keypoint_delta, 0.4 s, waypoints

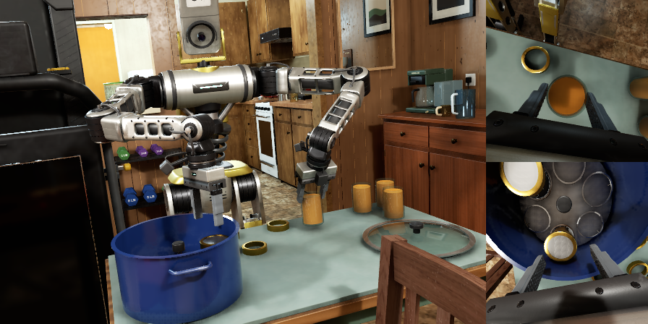R -111 311 1010, 0 100 -1, -61 1 79, 78. L 174 374 1331, -14 89 43, 94 -1 33, 65. Base. Camera 492, -2 18 98, 100 9 0

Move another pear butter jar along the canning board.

R437477571472504495491495509 L448498436431497503484496463
